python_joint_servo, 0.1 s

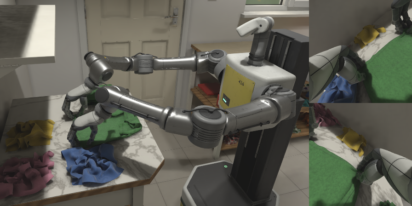R joints 74 39 -43 66 -133 74 -145, 824 -145 816, 9 -1 -100, 100 -1 9, 7, tips 18 45 130, 24 66 133, 7 70 134, -11 69 131. L joints 88 38 -70 64 -116 62 -135, 811 60 818, 9 -1 -100, -99 9 -9, 24, tips 16 -32 133, 25 -71 135, 7 -72 135, -11 -72 131. Torso joints 479. Base. Camera 843 914 1457, -30 -82 -49, -95 31 5
right.servo_j([1.290, 0.674, -0.753, 1.153, -2.319, 1.294, -2.523])
right.gripper.move(0.007)
right.move_thumb(0.018, 0.045, 0.130)
right.move_index(0.024, 0.066, 0.133)
right.move_middle(0.007, 0.070, 0.134)
right.move_ring(-0.011, 0.069, 0.131)
left.servo_j([1.535, 0.660, -1.217, 1.119, -2.033, 1.091, -2.361])
left.gripper.move(0.024)
left.move_thumb(0.016, -0.032, 0.133)
left.move_index(0.025, -0.071, 0.135)
left.move_middle(0.007, -0.072, 0.135)
left.move_ring(-0.011, -0.072, 0.131)
torso.move(0.479)
base.move(0.000, 0.000, 0.000)

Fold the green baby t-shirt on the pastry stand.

right.servo_j([1.289, 0.671, -0.755, 1.148, -2.321, 1.289, -2.523])
right.gripper.move(0.013)
right.move_thumb(0.016, 0.039, 0.132)
right.move_index(0.025, 0.067, 0.134)
right.move_middle(0.007, 0.070, 0.135)
right.move_ring(-0.011, 0.066, 0.131)
left.servo_j([1.531, 0.660, -1.218, 1.120, -2.036, 1.086, -2.358])
left.gripper.move(0.018)
left.move_thumb(0.016, -0.036, 0.133)
left.move_index(0.024, -0.069, 0.135)
left.move_middle(0.007, -0.071, 0.135)
left.move_ring(-0.011, -0.068, 0.131)
